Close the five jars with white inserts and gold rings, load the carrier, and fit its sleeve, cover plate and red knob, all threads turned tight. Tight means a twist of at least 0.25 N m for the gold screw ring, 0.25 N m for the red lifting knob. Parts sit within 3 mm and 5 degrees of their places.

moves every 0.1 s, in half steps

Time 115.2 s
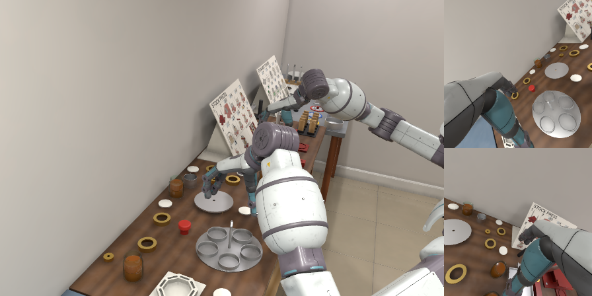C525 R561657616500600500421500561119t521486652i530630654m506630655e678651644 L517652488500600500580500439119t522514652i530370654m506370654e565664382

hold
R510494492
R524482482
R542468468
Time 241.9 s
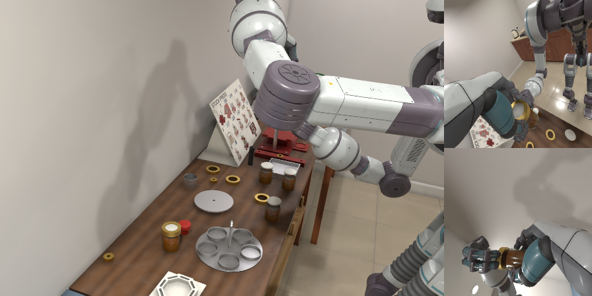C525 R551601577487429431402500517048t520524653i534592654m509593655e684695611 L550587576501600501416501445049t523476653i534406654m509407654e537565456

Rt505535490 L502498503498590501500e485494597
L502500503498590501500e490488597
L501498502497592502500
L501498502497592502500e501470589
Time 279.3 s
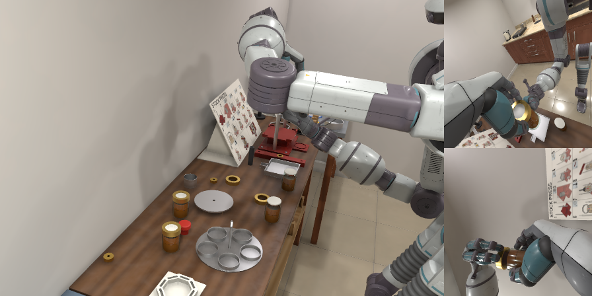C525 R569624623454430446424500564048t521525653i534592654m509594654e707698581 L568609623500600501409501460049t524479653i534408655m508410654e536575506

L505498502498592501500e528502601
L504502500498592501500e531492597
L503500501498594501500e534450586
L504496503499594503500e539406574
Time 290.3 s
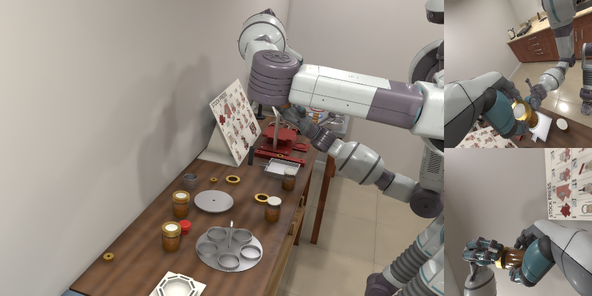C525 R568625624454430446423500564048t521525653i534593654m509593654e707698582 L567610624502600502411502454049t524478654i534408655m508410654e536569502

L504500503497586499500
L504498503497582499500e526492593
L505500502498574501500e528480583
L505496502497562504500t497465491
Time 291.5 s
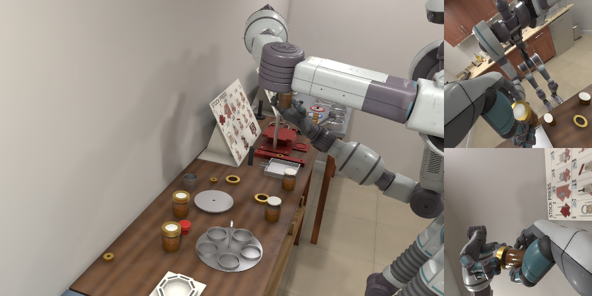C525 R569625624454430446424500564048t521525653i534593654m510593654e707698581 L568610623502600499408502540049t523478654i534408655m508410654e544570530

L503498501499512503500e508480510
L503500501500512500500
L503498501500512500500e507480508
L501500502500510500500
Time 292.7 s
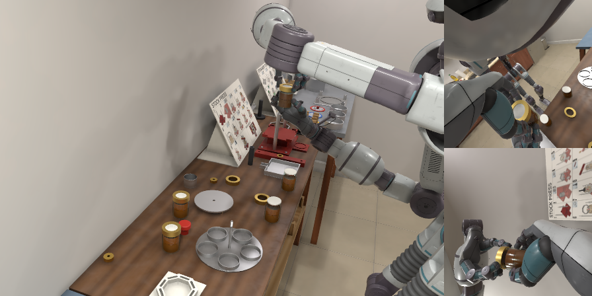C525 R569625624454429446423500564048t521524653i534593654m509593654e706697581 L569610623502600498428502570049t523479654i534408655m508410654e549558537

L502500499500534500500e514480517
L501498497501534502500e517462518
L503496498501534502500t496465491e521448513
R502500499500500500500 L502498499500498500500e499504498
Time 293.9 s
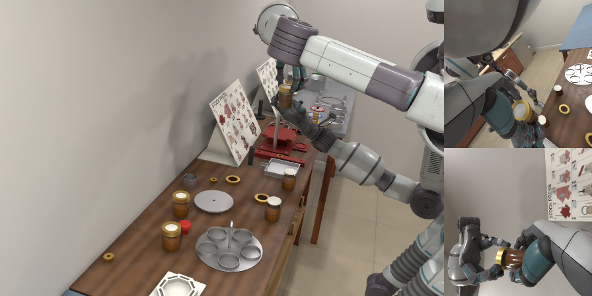C525 R569625624453430447425500566048t520524653i534592654m509592654e706698580 L569610623501600498441502581049t523478653i533407655m508411654e551554539

Rt508535491m499485496 L500498500500516500500e511476508
L503498501500512500500
hold
hold
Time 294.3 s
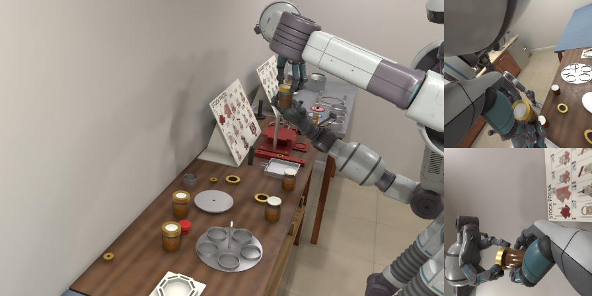C525 R569625624453429447425500566048t519524653i534592654m509592654e706698579 L569610623501600498445502584049t524478654i533407655m508412654e553551540

Li499520495m501512495
Rt508531492i498485497m500487496
Rt503513498i499494499m500494499 L500498500500498500500
Rt499500500i500501500m500500501 L500498500500492500500
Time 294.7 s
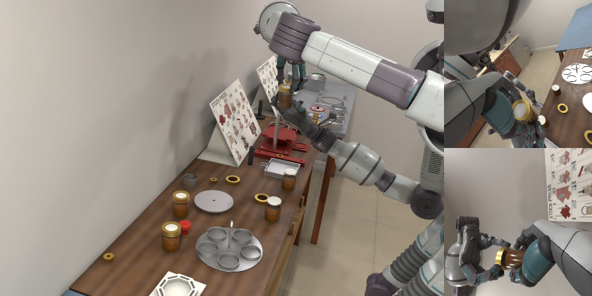C525 R569625624453429447425500566048t520523653i534592654m509592654e706698579 L569610623501600499444502583049t524478654i534407655m508412653e553551540

Rt500499500m500501500 L500498500500492500500
R500502500i500501500
Rt501500500m500501500
R504502503t500499500i500502500m500503500 Lt505466492m500515496
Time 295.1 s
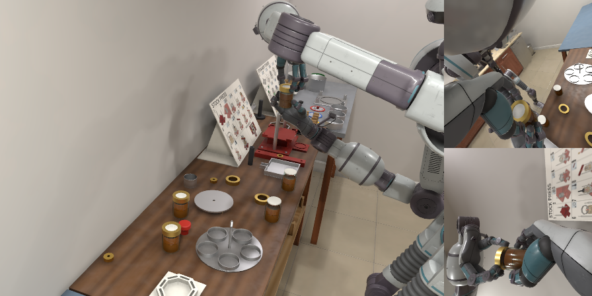C525 R569625624454430446424500565052t519521653i534594654m509593654e707698580 L569610623501600499441502581048t516477653i535408654m509409654e552551540

R510512510t501494499i500506500m500506500
R518526520t502490499i499511500m500509500 Lt507466492
R526540531t502490500i500512500m500511500
R532548537t501491500i500511500m500511500 L499500498500498500500t508466491m499516495
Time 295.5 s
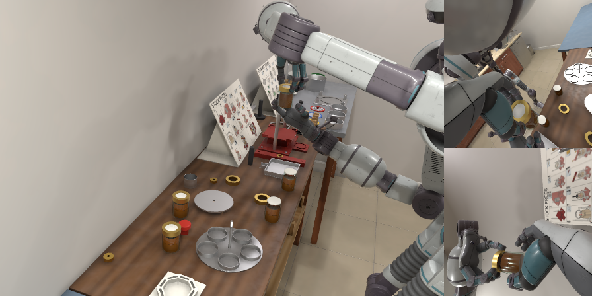C525 R573631629454430446424500565073t521511653i534606654m509604654e708697579 L569610623501600499441502581048t517478653i535408654m510409654e552551540

R532546537i500505500m500507500 L484512491500486500500e491502487
R526538531t500498500m500502500 L461528483500470500500
R520524537i500499500 L433546471500452500500
R519510551 L414560461500438500500t506465491i496520495
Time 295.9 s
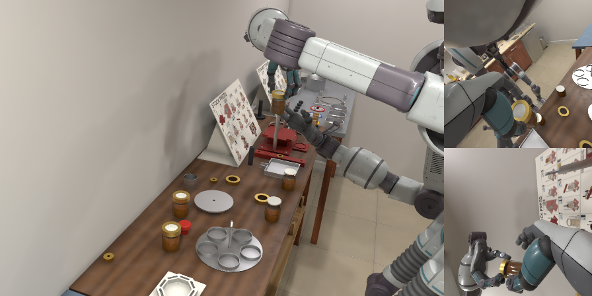C525 R579638637454430446424500565080t521508653i534609654m509608654e711697579 L560617619501600499423502564049t519478653i535408654m509410654e548555533

R526500575 L403568458502430499500
R533500593e510496563 L403570458502428499500
R535498588 L406570458500428500500e461560409
R527498570 L409568459500428500500e467554408
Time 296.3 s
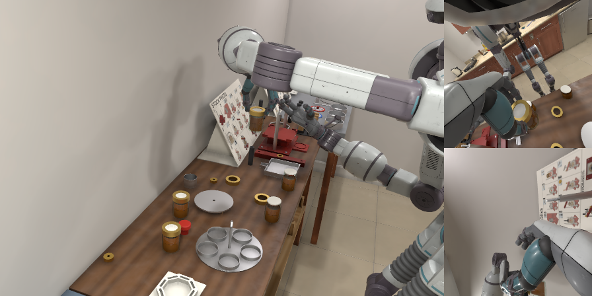C525 R585638654454430446424500565080t521508653i534609654m509608654e712696590 L540632610502600499401502517049t521478653i534408654m509411654e539566516

R516500537 L406570458501428502500t505465491m500514496e473546410
R504498511 L402568456501428502500e478536411
R500500500 L404570455501428502500e484536413
L405570457503428501500e487534415
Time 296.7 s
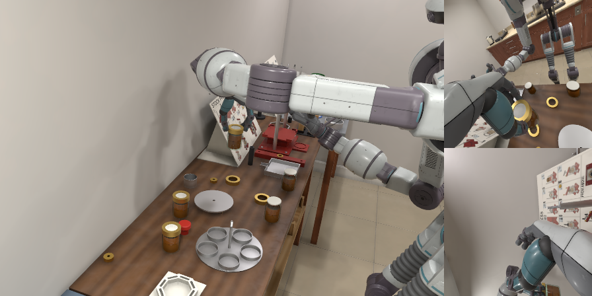C525 R586638658454430446424500565080t521508653i534609654m509608654e712696593 L520648601501600499406501465049t522478653i534408654m509411654e535575498

L406570458501430502500e491530418
L406570458501430502500e494530423
L406570458501428502500e497530429
L403564458502428503500e500522434
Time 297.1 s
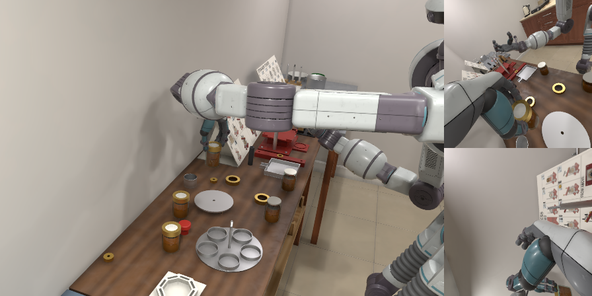C525 R586638658454430446424500565080t521508653i534609654m509608654e712696593 L500662592501600500436500423049t522478653i534408654m509411654e534582483

L406570458501428502500e500524443
L407572460501428502500e501522452
R500498500 L408570462500430504500e503518460
L409566464500432504500t505464491e502512471
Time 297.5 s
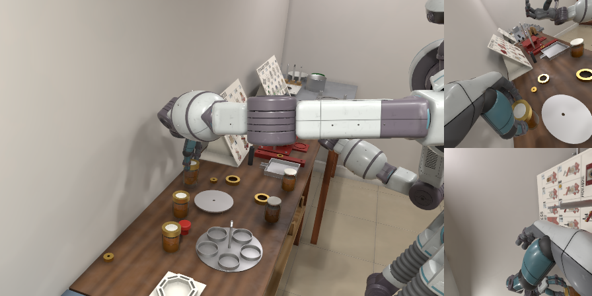C525 R586638657454430446424500565080t521508653i534609654m509608654e712696593 L481677584501600499482500402049t522478653i534408654m509411654e534586474

L432558472501448502500e503512485
L458544482501468502500
L480524493500484504500
L492514498
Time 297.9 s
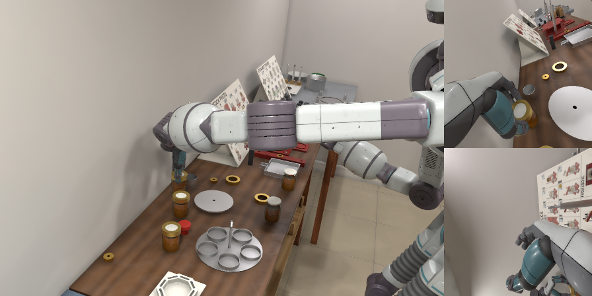C525 R586638657454430446424500565080t521508653i534609654m509608654e712696593 L473686580501600500504500400049t524479653i534407654m509411654e534589472

L497504499501498502500
L498498501
hold
hold
hold
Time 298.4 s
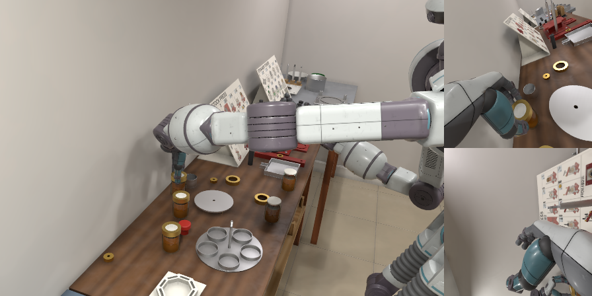C525 R586638657454430446424500565080t521508653i534609654m509608654e712696593 L472687580500600500504500400049t524479653i534407654m509411654e534590472

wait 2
Lt502464491m500512496
R502500499 L502498499
hold
R502500499
L502498499
hold
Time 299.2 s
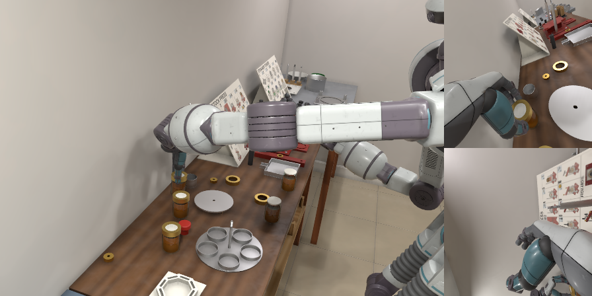C525 R586638657454430446424500565080t521508653i534609654m509608654e712696593 L473686580500600500504500400049t524478653i534407654m509411654e534590472

hold
hold
L499510498501500497500
L499522498503500494500
L500528500
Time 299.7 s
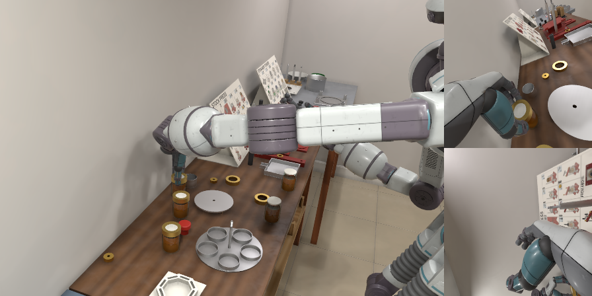C525 R586638657454430446424500565080t521508653i534609654m509608654e713696593 L473688580501600501504501400049t524478653i534407654m509411654e535593472

L498522501
L500510500
hold
hold
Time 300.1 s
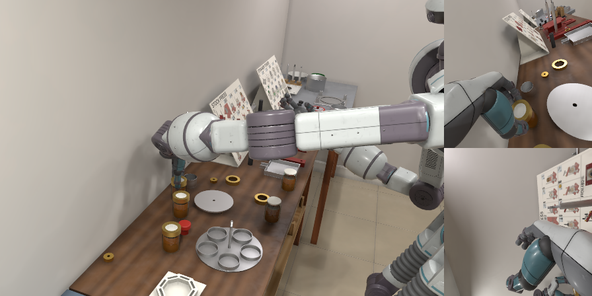C525 R586638657454430446424500565080t521508653i534609654m509608654e712696593 L473692580503600502504502400049t524478653i534407654m509411654e535595473

hold
L500504500t501473495i498516497m500509498
Lt500491499i499505499m500503499
Lt500501500i500499500m500499500
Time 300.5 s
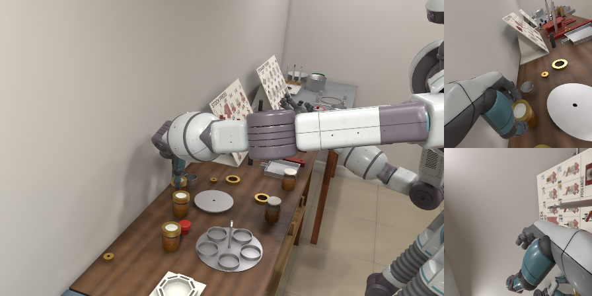C525 R586638657454430446424500565080t521508653i534609654m509608654e712696593 L473692580503600502504502400050t523479654i534407654m509411654e535595473

hold
Lt501501500
Li500499500m500499500
Lt501502500i500497500m500498500
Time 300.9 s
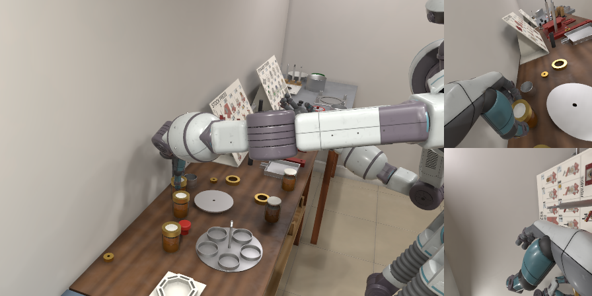C525 R586638657454430446424500565080t521508653i534609654m509608654e712696593 L473692580503600502504502400054t524481654i534405654m509409654e535595473

Lt500506500i500493500m500492500
Lt498508500i499490500m500487500
Li499493500m500489500
Lt498502499i500497500m500495500
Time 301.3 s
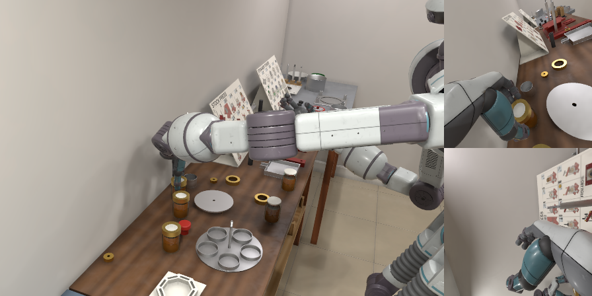C525 R586638657454430446424500565080t521508653i534609654m509608654e712696593 L473692580503600502504502400071t522488654i534396654m509397654e535595473

Li500501500
L500494500t499499500
L504470503e498474497
L515446510e495454491
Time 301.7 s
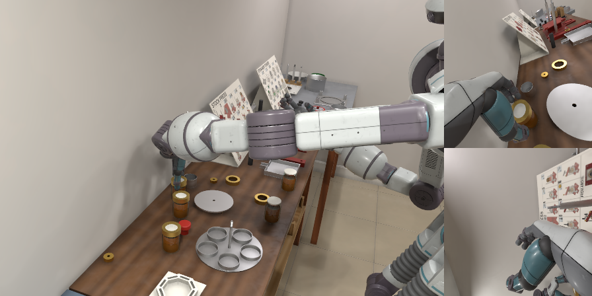C525 R586638657454430446424500565080t521508653i534609654m509608654e713696593 L473690580503600502504502400071t521488653i534397654m509396654e535594472

L546440534500504500500e495444496
L585460554498508501500
L606474572498510501500
L608484575499510503500e498458529
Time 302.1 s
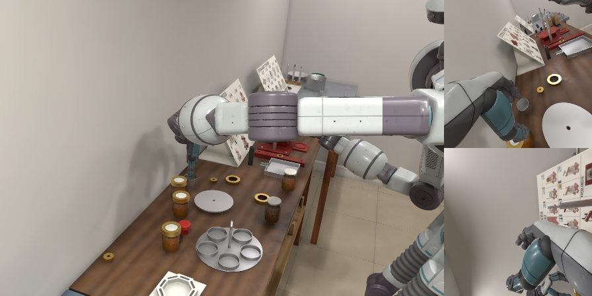C525 R586638657454430446424500565080t521508653i534609654m509608654e712696593 L487680590502600501500501400070t521487653i534397654m509397654e534583473

L610500574498512501500e498464542
L610504574498512501500e499466551
L609518572500510500500e501478559
L603532571501510502500e502488565
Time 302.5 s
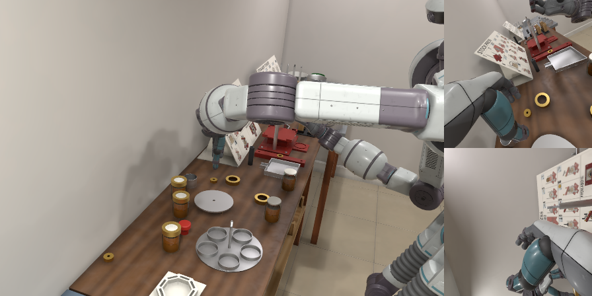C525 R586638657454430446424500565080t521508653i534609654m509608654e712696593 L510682605501600500492500400070t521487653i534397654m509397654e534576483

L588558561501508502500e503510567
L574584546500508500500e504536562
L540578526
L513554511
